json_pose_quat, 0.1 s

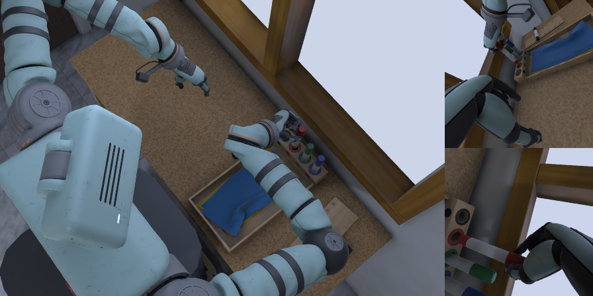R 526 -49 173, 48 -58 -66, 78 63 0, 7, tips 14 26 104, 13 54 105, 5 38 53. L 397 206 172, 0 0 -100, -55 84 0, 37, tips 12 -6 105, 13 -73 106, 5 -36 62. Base. Camera 95 -282 1352, 21 26 -94, 78 -63 0
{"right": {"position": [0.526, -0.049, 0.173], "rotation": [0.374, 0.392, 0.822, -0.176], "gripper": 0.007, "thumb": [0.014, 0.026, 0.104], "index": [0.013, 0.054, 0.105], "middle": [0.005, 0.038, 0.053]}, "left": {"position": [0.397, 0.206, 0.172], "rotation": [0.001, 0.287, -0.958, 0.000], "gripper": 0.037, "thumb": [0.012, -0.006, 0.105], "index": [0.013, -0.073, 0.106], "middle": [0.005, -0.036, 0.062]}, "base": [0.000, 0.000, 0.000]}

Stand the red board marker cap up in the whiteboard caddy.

{"right": {"position": [0.533, -0.043, 0.171], "rotation": [0.382, 0.386, 0.821, -0.177], "gripper": 0.000, "thumb": [0.014, 0.036, 0.101], "index": [0.014, 0.045, 0.102]}, "left": {"position": [0.396, 0.205, 0.172], "thumb": [0.013, -0.006, 0.105], "middle": [0.006, -0.036, 0.063]}}
